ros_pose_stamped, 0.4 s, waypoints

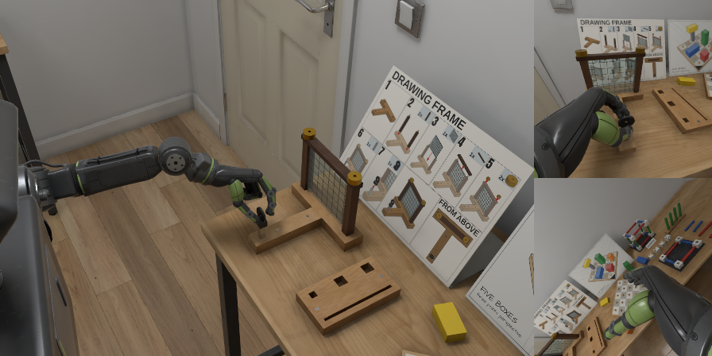R 470 -267 349, 46 81 -37, 78 -57 -27, 96, tips 15 -12 123, 21 106 124, 4 106 125, -13 107 122, -28 104 102. L 488 351 95, 26 -57 -78, -95 -27 -13, 19, tips 16 -30 124, 23 -63 125, 7 -65 125, -10 -41 60, -22 -40 54. Base. Camera 199 -534 1052, 24 70 -68, 94 -33 -1
right_pose: {position: {x: 0.4696, y: -0.2666, z: 0.3491}, orientation: {x: -0.768, y: -0.308, z: -0.441, w: 0.349}}
right_gripper: {position: 0.0960}
right_thumb: {thumb_x: 0.0149, thumb_y: -0.0120, thumb_z: 0.1231}
right_index: {index_x: 0.0211, index_y: 0.1056, index_z: 0.1242}
right_middle: {middle_x: 0.0039, middle_y: 0.1063, middle_z: 0.1253}
right_ring: {ring_x: -0.0125, ring_y: 0.1067, ring_z: 0.1216}
right_little: {little_x: -0.0281, little_y: 0.1044, little_z: 0.1022}
left_pose: {position: {x: 0.4883, y: 0.3515, z: 0.0951}, orientation: {x: 0.739, y: -0.586, z: 0.298, w: 0.150}}
left_gripper: {position: 0.0187}
left_thumb: {thumb_x: 0.0160, thumb_y: -0.0299, thumb_z: 0.1237}
left_index: {index_x: 0.0229, index_y: -0.0627, index_z: 0.1253}
left_middle: {middle_x: 0.0071, middle_y: -0.0647, middle_z: 0.1247}
left_ring: {ring_x: -0.0098, ring_y: -0.0410, ring_z: 0.0604}
left_little: {little_x: -0.0219, little_y: -0.0401, little_z: 0.0541}
base: {forward: 0.0000, left: 0.0000, turn_left: 0.000}

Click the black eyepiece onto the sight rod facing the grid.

right_pose: {position: {x: 0.4695, y: -0.2667, z: 0.3491}, orientation: {x: -0.767, y: -0.308, z: -0.441, w: 0.349}}
left_pose: {position: {x: 0.4762, y: 0.3733, z: 0.1302}, orientation: {x: 0.739, y: -0.586, z: 0.298, w: 0.150}}
left_gripper: {position: 0.0476}
left_thumb: {thumb_x: 0.0152, thumb_y: -0.0119, thumb_z: 0.1243}
left_index: {index_x: 0.0237, index_y: -0.0821, index_z: 0.1254}
left_middle: {middle_x: 0.0068, middle_y: -0.0819, middle_z: 0.1254}
left_ring: {ring_x: -0.0097, ring_y: -0.0403, ring_z: 0.0654}
left_little: {little_x: -0.0214, little_y: -0.0393, little_z: 0.0577}
